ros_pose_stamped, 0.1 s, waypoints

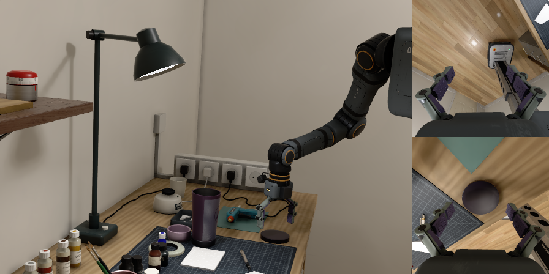R 298 -340 44, -1 0 -100, -100 0 1, 106. L 401 337 485, 0 0 -100, 0 -100 0, 106. Camera 1303 909 612, -50 -85 -19, -87 50 6
right_pose: {position: {x: 0.2981, y: -0.3401, z: 0.0440}, orientation: {x: 0.709, y: -0.706, z: -0.002, w: 0.002}}
right_gripper: {position: 0.1060}
left_pose: {position: {x: 0.4014, y: 0.3371, z: 0.4848}, orientation: {x: -1.000, y: 0.000, z: 0.001, w: 0.000}}
left_gripper: {position: 0.1060}

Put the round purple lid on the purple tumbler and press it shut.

right_pose: {position: {x: 0.2979, y: -0.3397, z: 0.0153}, orientation: {x: 0.708, y: -0.706, z: 0.000, w: 0.002}}
left_pose: {position: {x: 0.4012, y: 0.3375, z: 0.4847}, orientation: {x: -1.000, y: 0.000, z: 0.000, w: 0.000}}
